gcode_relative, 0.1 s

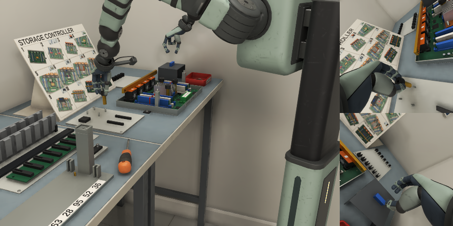R 673 -249 134, 1 0 -100, 94 35 1, 28, tips 12 19 104, 20 60 105, 5 59 105, -8 34 56. L 560 243 74, 0 -1 -100, -94 34 0, 14, tips 13 -28 104, 18 -54 105, 4 -54 106, -10 -48 102. Base. Camera -434 1052 481, 61 -71 -36, -75 -66 2

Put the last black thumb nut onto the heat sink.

T1 G91 G1 X0.0 Y0.4 Z0.1 A0.0 B0.0 C0.0 S28.0
T2 G91 G1 X-1.0 Y-9.2 Z18.2 A0.0 B0.0 C0.0 S0.2
